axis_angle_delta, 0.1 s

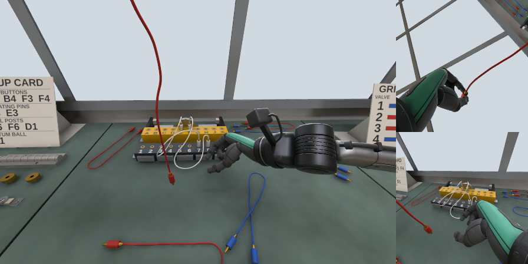R 451 -51 146, -1 66 -75, 100 1 0, 18, tips 15 24 124, 15 69 126, 6 44 74, -10 40 66, -22 39 59. L 455 101 642, 88 44 -19, -45 89 -4, 3, tips 15 -33 124, 16 -57 125, 6 -45 63, -10 -43 56, -22 -41 51. Base. Camera 191 -4 429, 81 -4 -58, -4 -100 1

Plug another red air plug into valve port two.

right position: -0.1 5.7 0.1; rotation: 0.15 -0.40 -0.90 0.5; gripper: 1.7; thumb: 0.0 -0.1 0.0; index: 0.0 0.0 0.0; middle: 0.0 0.0 0.0; ring: 0.0 0.0 0.0; little: 0.1 0.1 -0.1
left position: 0.0 4.4 -0.6; rotation: -0.26 0.58 0.78 7.1; gripper: 0.0; thumb: 0.2 -1.6 -0.5; index: 0.3 1.6 -0.6; middle: 0.0 -0.1 0.0; ring: 0.0 0.0 0.0; little: 0.0 0.0 0.0
base: 0.0 0.0 0.0
